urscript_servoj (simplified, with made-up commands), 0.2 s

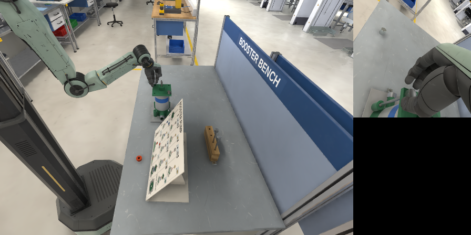R joints 10 6 109 26 -87 -51, 574 10 216, 8 -8 -99, 73 69 0, 26, tips 19 34 149, 30 79 150, 8 80 150, -13 48 80. Torso joints 841. Base. Camera 159 -857 808, 42 60 -68, 84 -54 4
servoj([0.1756, 0.1081, 1.9009, 0.4481, -1.5146, -0.8832])
rq_move(197)
set_thumb([0.019, 0.034, 0.149])
set_index([0.030, 0.079, 0.150])
set_middle([0.008, 0.080, 0.150])
set_ring([-0.013, 0.048, 0.080])
set_torso([0.841])
set_base([0.000, 0.000, 0.0000])

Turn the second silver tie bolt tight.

servoj([0.2606, 0.2146, 1.7428, 0.6617, -1.6796, -1.1020])
rq_move(189)
set_thumb([0.019, 0.032, 0.149])
set_index([0.030, 0.080, 0.150])
set_middle([0.009, 0.081, 0.150])
set_base([0.000, 0.000, -0.0002])
